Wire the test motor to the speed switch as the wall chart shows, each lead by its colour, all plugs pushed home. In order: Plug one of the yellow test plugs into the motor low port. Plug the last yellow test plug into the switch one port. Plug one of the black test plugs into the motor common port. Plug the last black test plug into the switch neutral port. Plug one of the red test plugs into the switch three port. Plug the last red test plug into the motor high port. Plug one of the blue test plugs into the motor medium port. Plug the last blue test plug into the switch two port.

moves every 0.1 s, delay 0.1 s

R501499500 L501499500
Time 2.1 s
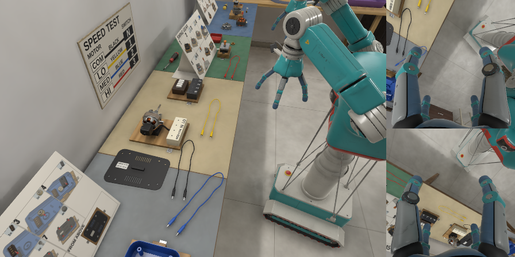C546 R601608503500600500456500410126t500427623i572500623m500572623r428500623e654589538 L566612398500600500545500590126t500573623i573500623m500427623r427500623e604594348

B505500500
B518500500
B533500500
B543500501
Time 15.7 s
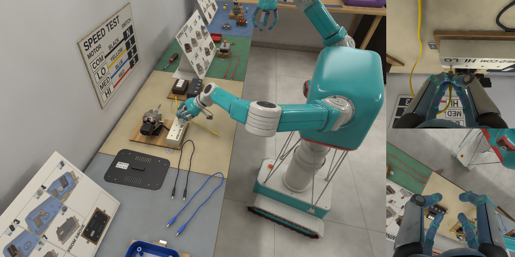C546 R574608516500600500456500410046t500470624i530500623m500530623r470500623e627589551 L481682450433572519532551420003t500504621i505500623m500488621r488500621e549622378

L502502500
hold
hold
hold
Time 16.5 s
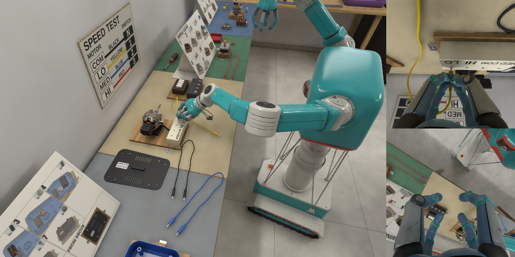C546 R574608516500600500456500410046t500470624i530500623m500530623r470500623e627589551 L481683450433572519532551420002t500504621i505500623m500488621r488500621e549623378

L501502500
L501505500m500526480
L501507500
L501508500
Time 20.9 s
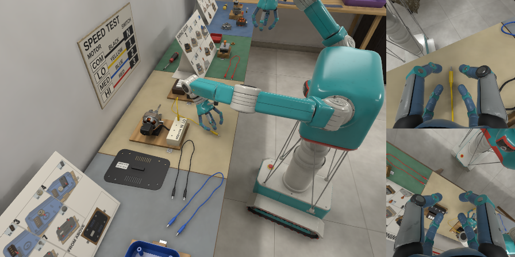C546 R574608516500600500456500410046t500470624i530500623m500530623r470500623e627589551 L520691442548578460496456410047t500530623i530500623m500470623r470500623e542630412

hold
L502505498t500495500i496500500m500504500r504500500
L504512497t500494500i495500500m500505500r505500500
L504514496t500494500m500505500r505500500
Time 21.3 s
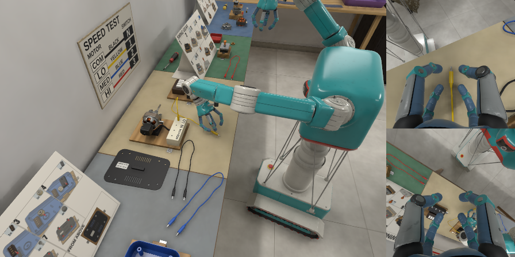C546 R574608516500600500456500410046t500470624i530500623m500530623r470500623e627589551 L520693442548578460496456410043t500528623i529500623m500471623r471500623e542631412

L502511497t500499500i499500500m500501500r501500500
L502508498t500495498i493500498m500507498r507500498
L502505500t500499500i498500500m500502500r502500500
L501502500t500496499i496500499m500504499r504500499
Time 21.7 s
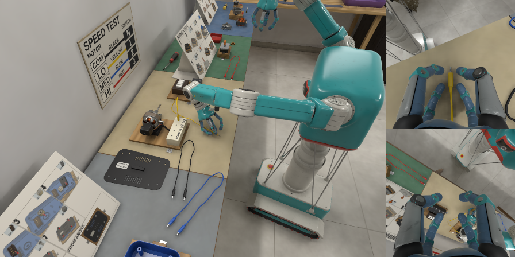C546 R574608516500600500456500410046t500470624i530500623m500530623r470500623e627589551 L521698441548578459496456410031t500522622i523500622m500477622r477500622e542634411

Lt500502501i501500501m500499501r499500501
hold
Li501500501
Lt500496500i497500500m500503500r503500500
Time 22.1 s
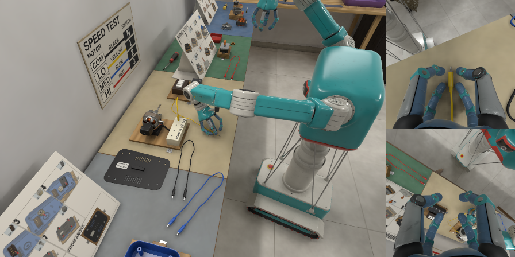C546 R574608516500600500456500410046t500470624i530500623m500530623r470500623e627589551 L521699441548578460496456410032t500523623i523500623m500478623r478500623e542634411

L501501499t500495500i495500500m500504500r504500500
L501502499t500495500i495500500m500504500r504500500
L501502499t500495500i495500500m500504500r504500500
L501503500t500495500i495500500m500504501r504500501
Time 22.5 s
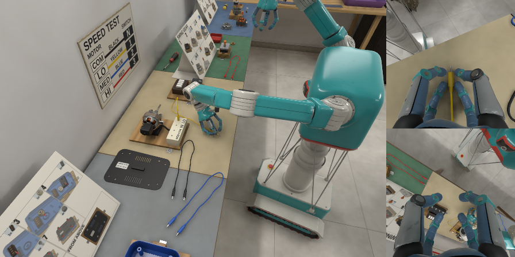C546 R574608516500600500456500410046t500470624i530500623m500530623r470500623e627589551 L521699441548578460497456410023t500518623i519500623m500482623r482500623e542634411

Lt500495500i495500500
L501503499t500495500i495500500m500503501
Lt500495500i495500500m500498500r498500500
L502504498t500495500i495500500
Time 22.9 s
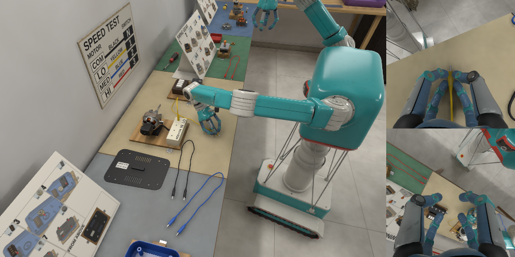C546 R574608516500600500456500410046t500470624i530500623m500530623r470500623e627589551 L521699441548578460497456410014t500512623i514500623m500485623r485500623e542634411

Lt500495500i495500500
Lt500495500i494500500
L501503499t500495499i494500499
Li494500499
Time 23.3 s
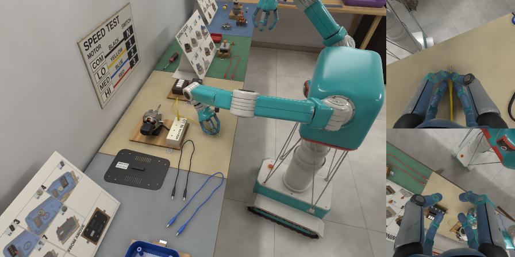C546 R574608516500600500456500410046t500470624i530500623m500530623r470500623e627589551 L521700441548578460497456410009t500507624i509500624m500485622r485500622e542634411

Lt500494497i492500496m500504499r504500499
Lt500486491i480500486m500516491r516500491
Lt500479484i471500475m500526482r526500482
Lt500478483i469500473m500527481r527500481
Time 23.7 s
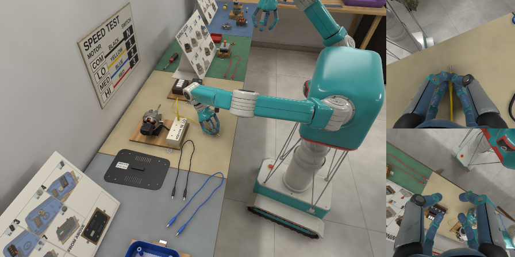C546 R574608516500600500456500410046t500470624i530500623m500530623r470500623e627589551 L521700441548578460496456410004t500505622i507500623m500488621r487500621e542635411

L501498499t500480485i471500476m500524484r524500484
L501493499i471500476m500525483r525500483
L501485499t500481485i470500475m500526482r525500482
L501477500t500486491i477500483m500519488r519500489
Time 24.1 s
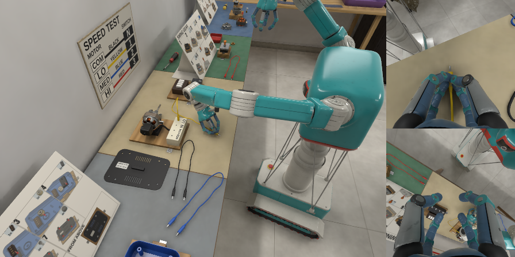C546 R574608516500600500456500410046t500470624i530500623m500530623r470500623e627589551 L521698441548578459496455411002t500502621i506500623m500487621r488500621e542634411

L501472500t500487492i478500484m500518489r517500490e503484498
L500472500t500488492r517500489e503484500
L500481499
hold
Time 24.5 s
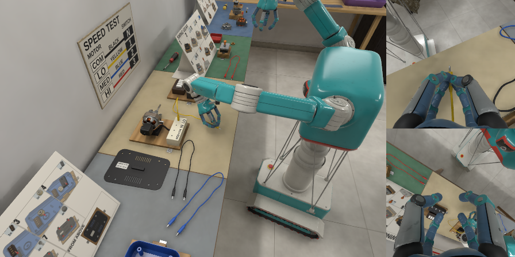C546 R574608516500600500456500410046t500470624i530500623m500530623r470500623e627589551 L521688441548578460496456410001t500502621i507500623m500487621r488500621e543628410

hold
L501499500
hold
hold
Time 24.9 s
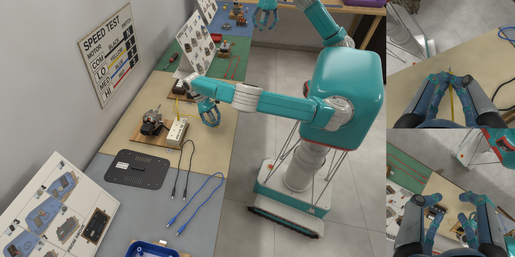C546 R574608516500600500456500410046t500470624i530500623m500530623r470500623e627589551 L521687441548578460496456410001t500502621i507500623m500487621r488500621e543627410

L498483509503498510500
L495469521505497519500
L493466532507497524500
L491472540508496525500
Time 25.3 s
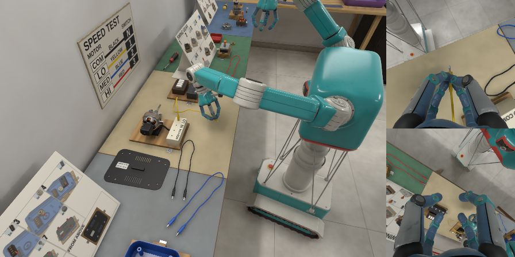C546 R575608516500600500456500410046t500470624i530500623m500530623r470500623e627589551 L519678449530589466509462408001t500502621i507500623m500487621r488500621e545619409

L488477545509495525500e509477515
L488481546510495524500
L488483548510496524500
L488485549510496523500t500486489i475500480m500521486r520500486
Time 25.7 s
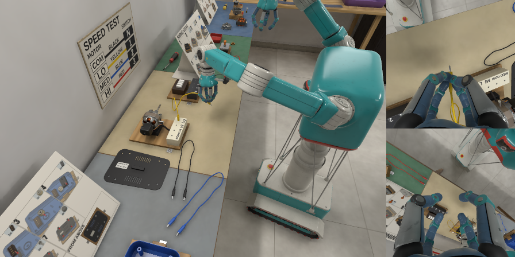C546 R574608516500600500456500410046t500470624i530500623m500530623r470500623e627589551 L512670470497598480526482405001t500502621i507500623m500487621r488500621e549611416

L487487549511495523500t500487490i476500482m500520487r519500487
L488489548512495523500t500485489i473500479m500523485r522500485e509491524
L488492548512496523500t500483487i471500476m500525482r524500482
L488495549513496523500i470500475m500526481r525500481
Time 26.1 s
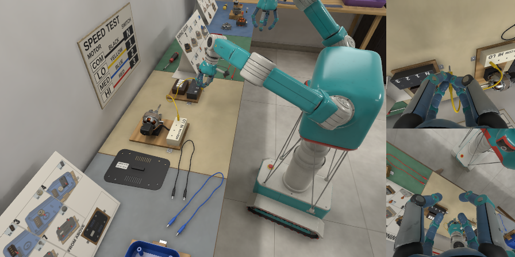C546 R574608516500600500456500410046t500470624i530500623m500530623r470500623e627589551 L507666489469595493534505406001t500502621i507500623m500487621r488500621e551608424

L488499547513496524500
L488503544514496524500
L491510536514496523500t500483487e509504524
L494518527513497520500
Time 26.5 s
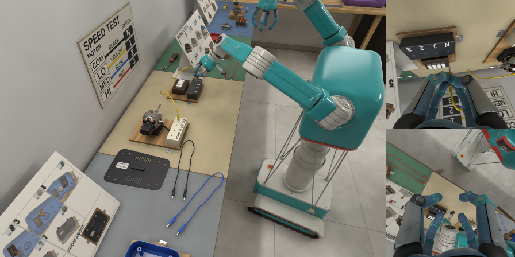C546 R574608516500600500456500410046t500470624i530500623m500530623r470500623e627589551 L500666509438578508533535413001t500501620i507500623m500487621r488500621e555609436

L498525515509499513500
L500528503
L501518499t500485489i473500478m500524484r522500484
Lt500489492i478500484m500518489r517500489
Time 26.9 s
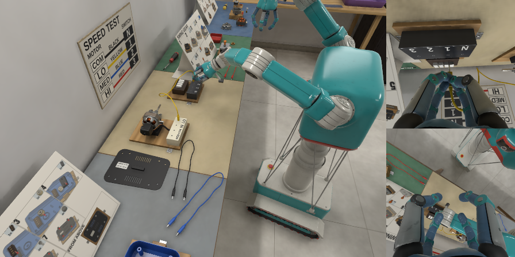C546 R574608516500600500456500410046t500470624i530500623m500530623r470500623e627589551 L499677515426566514528549418001t500501620i507500623m500487621r488500621e556613442

hold
hold
Li477500484
L500498499
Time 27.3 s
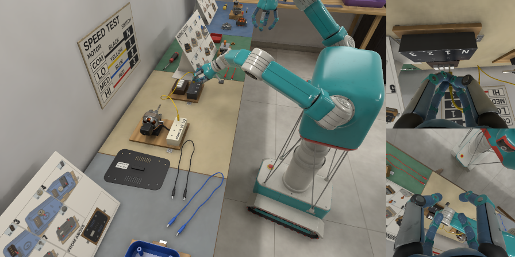C546 R574608516500600500456500410046t500470624i530500623m500530623r470500623e627589551 L499677515426566514528549417001t500502621i507500623m500487621r488500621e556614442

hold
L500498498
hold
hold
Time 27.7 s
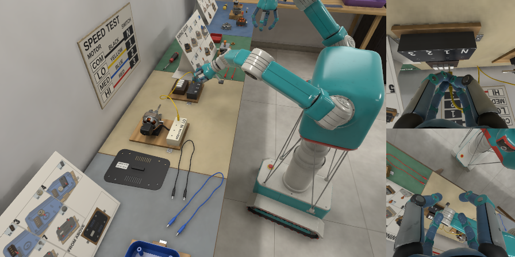C546 R574608516500600500456500410046t500470624i530500623m500530623r470500623e627589551 L499677514426566514528549418001t500502621i507500623m500487621r488500621e556614442

hold
hold
L499501501
L499505502
L500509502499500500500
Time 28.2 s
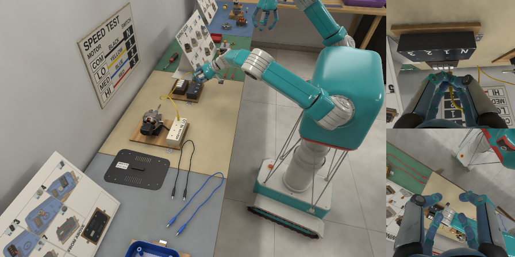C546 R574608516500600500456500410046t500470624i530500623m500530623r470500623e627589551 L498678515426566514528549418001t500502621i507500623m500487621r488500621e556615442

L500509502
L500507501
L500504500500500501500
L500502500
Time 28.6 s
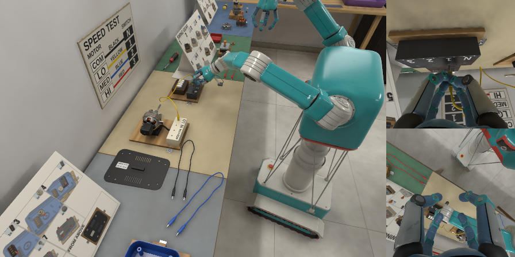C546 R574608516500600500456500410046t500470624i530500623m500530623r470500623e627589551 L498682516426566513528548417001t500502621i507500623m500487621r488500621e556618444

L499501500
L498500500
L498500500
L500501500e502500504
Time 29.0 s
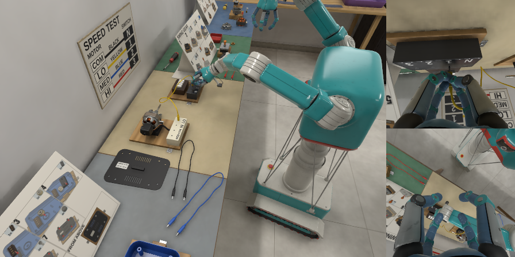C546 R574608516500600500456500410046t500470624i530500623m500530623r470500623e627589551 L497683516426566513528548417001t500502621i507500623m500487621r488500621e555619444

L502502499
hold
Lt500487491i476500482m500520487r519500487
Lt500485490i473500479m500523485r522500485
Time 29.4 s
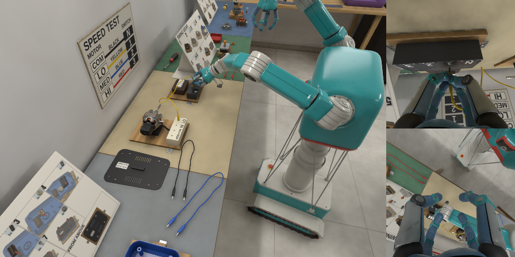C546 R574608516500600500456500410046t500470624i530500623m500530623r470500623e627589551 L497684516426566513528549417001t500501620i507500623m500487621r488500621e556618445

Lt500484487i471500476m500525482r524500482
Lt500483487i470500475m500527481r525500481
L501503500
L501506500t500483487
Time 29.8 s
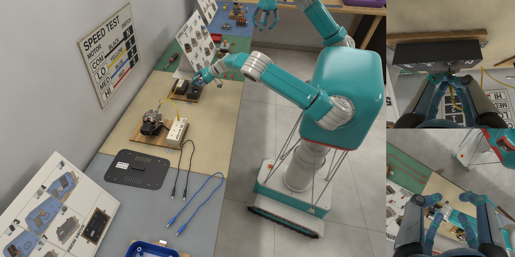C546 R574608516500600500456500410046t500470624i530500623m500530623r470500623e627589551 L497684516426566513528549417001t500501620i507500623m500487621r488500621e556618445

L501508500
L501509500
L501510500m500527480
L501511500
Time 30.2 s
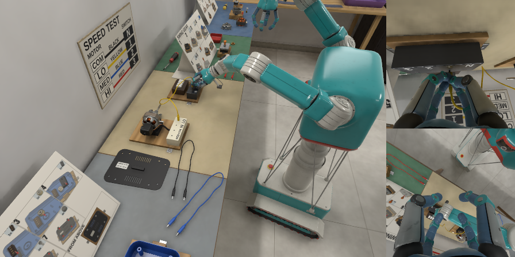C546 R575608516500600500456500410046t500470624i530500623m500530623r470500623e627589551 L497685516425565513528549417000t500501620i507500623m500487621r488500621e556620445

L501509500
hold
hold
L500504499t500484487m500526481
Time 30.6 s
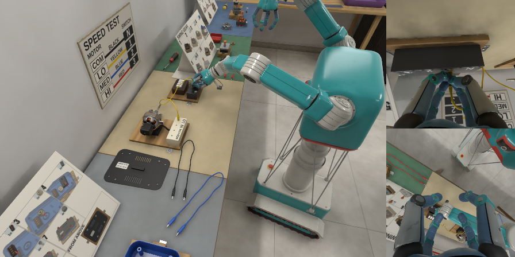C546 R575608516500600500456500410046t500470624i530500623m500530623r470500623e627589551 L497686516425565514527549417000t500501620i507500623m500487621r488500621e556620446

L500500499t500494494i481500485m500518488r516500489
L500499499t500514501i504500497m500499498r498500498
Lt500525503i521500500m500485501r484500502
L501498499t500526503i522500501m500482502r481500502
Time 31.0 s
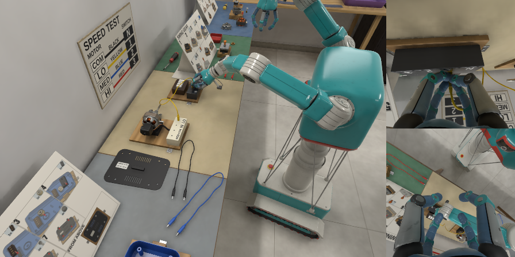C546 R574608516500600500456500410046t500470624i530500623m500530623r470500623e627589551 L497686516426566513528549417008t500507620i509500621m500486620r487500620e556620445

L500497499t500518502i520500503m500481503r480500503
Lt500512501i517500502m500491501r491500501
L502501500t500509502i515500502m500498501r498500501
L502501500t500509502i516500502
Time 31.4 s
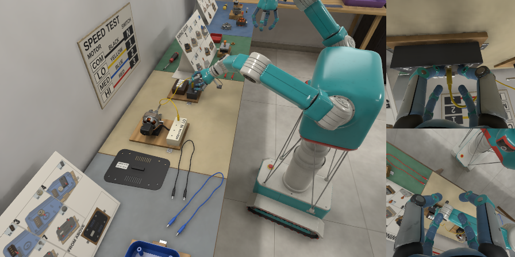C546 R574608516500600500456500410046t500470624i530500623m500530623r470500623e627589551 L497685515426565514528549417045t500526622i523500621m500468623r469500623e555619445

L503500499t500508502i515500502m500502500
L506497499i515500503
L510494498i514500503
L514488498t500504501i512500502
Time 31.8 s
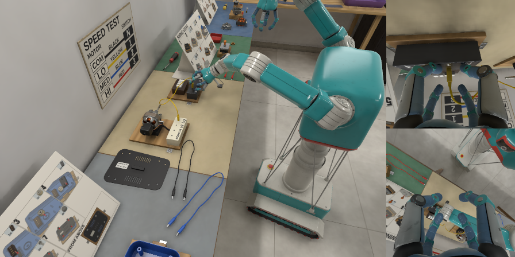C546 R574608516500600500456500410046t500470624i530500623m500530623r470500623e627589551 L498684515426566513528549417050t500533624i531500622m500470623r470500623e556618444

L518480497t500497499i499500500m500504499r504500499
L525469495499500500500t500490498i485500497m500510497r510500497e509472493
L529460492497501499500t500485495i476500493m500517494r517500493e512466489
L521454483490504498500t500499500i497500500m500497501r497500501e511466483
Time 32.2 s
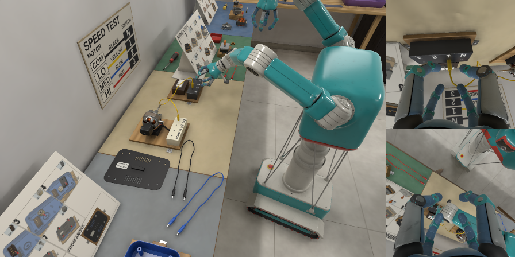C546 R574608516500600500456500410046t500470624i530500623m500530623r470500623e627589551 L507674513426566513528547416040t500529623i529500623m500476622r476500622e558610442

L508453472482507496500
L499457461479508494500
L495465452479509493500
L493472447479509493500
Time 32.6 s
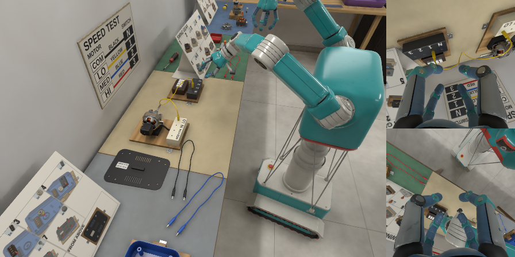C546 R574608516500600500456500410046t500470624i530500623m500530623r470500623e627589551 L510656500432573502521523405045t500530623i529500623m500472623r472500623e561597432

L491478445480509494500r499500500e500487464
L490483444480509493500e501490464
L489487443481509492500e500495465
L488491441481509492500e499498464
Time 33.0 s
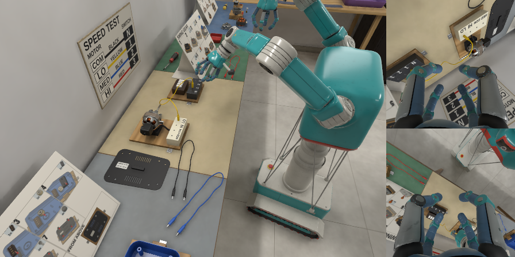C546 R574608516500600500456500410046t500470624i530500623m500530623r470500623e627589551 L506647475439579489508492401046t500530623i530500623m500471623r470500623e561591415

L488493441482509492500e499500466
L488496441482509491500e500502467
L488500442482510490500e500505469
L487503442483510490500e500507470
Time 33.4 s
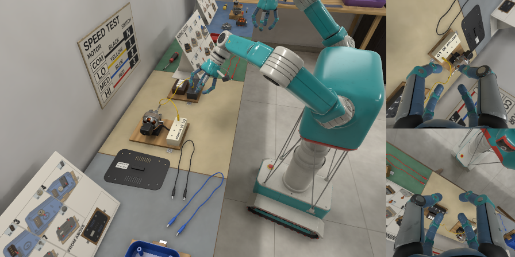C546 R574608516500600500456500410046t500470624i530500623m500530623r470500623e627589551 L501646449448581475491465407046t500530623i530500623m500471623r470500623e561591399

L487504442484509490500e500507472
L487506442484509490500e498511473
L487509442484509489500e496517472
L487513442484509488500
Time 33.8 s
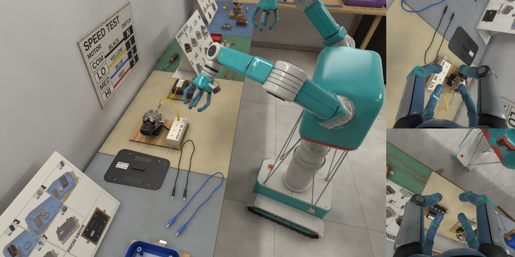C546 R574608516500600500456500410046t500470624i530500623m500530623r470500623e627589551 L495649424456581462472447420046t500530623i530500623m500471623r470500623e560595386

L487515444485509488500
L487517445485509488500e497519480
L487520445485509488500
L488525447486509487500e496521484
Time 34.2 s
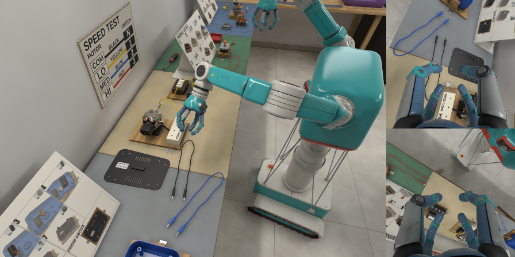C546 R574608516500600500456500410046t500470624i530500623m500530623r470500623e627589551 L488658396466578447449438441046t500530623i530500623m500471623r470500623e559605374

L488527450487509487500e495521487
L488532452487508486500e493522492
L489536455487508486500e490524497
L491541463487508486500
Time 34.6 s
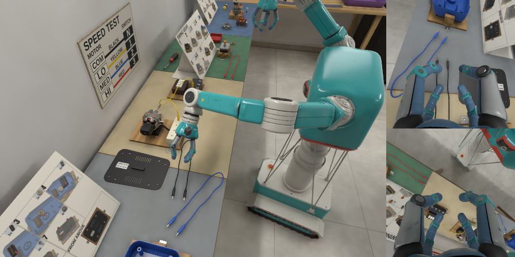C546 R574608516500600500456500410046t500470624i530500623m500530623r470500623e627589551 L483673375475573436429441460046t500530623i530500623m500471623r470500623e555615371

L493542471489507487500
L494537481493505491500
L496530489497503496500
L498516495499501499500
